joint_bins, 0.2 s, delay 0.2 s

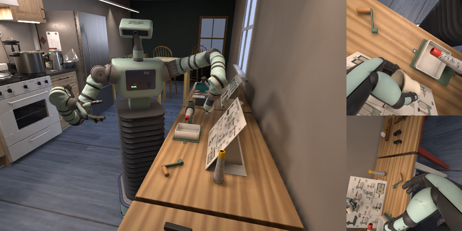R joints 13 32 27 122 131 -114 130, 391 -244 273, -5 100 1, 70 4 -72, 70, tips 13 -2 105, 20 81 105, 5 81 105. L joints 110 57 -114 75 -93 119 121, 451 295 253, -71 52 -48, -20 51 84, 25, tips 14 -21 104, 18 -58 105, 4 -58 105. Torso joints 266. Base. Camera 1311 -215 598, -87 31 -37, 33 94 2

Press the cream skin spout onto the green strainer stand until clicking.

128 128 128 128 128 128 128 223 128 128 128 128 128 128 128 128 128 114 105 128 130 131 130 148 30 128 128 128 128 128 128 128 128 128 128 128 128 128
